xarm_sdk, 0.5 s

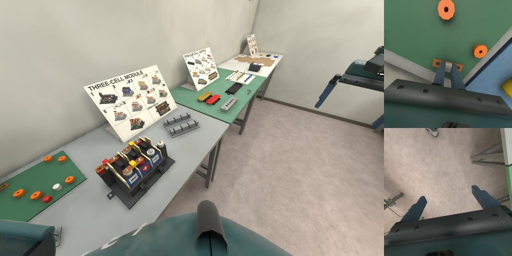R 451 -387 297, -1 -1 -100, 71 70 -1, 110. L 236 750 24, 0 0 -100, -98 19 0, 15. Base. Camera 113 8 497, 75 8 -66, 10 -99 0
right.set_servo_cartesian([450.8, -387.0, 297.0, -179.5, 0.0, 134.5])
right.set_gripper_position(850)
left.set_servo_cartesian([236.2, 750.0, 24.4, -179.8, 0.3, -101.2])
left.set_gripper_position(115)
base.move(0.0, 0.0, 0.0)

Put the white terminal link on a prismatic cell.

left.set_servo_cartesian([252.8, 703.0, 67.2, -179.8, 0.3, -102.6])
left.set_gripper_position(0)
base.move(0.1, 0.0, 0.0)
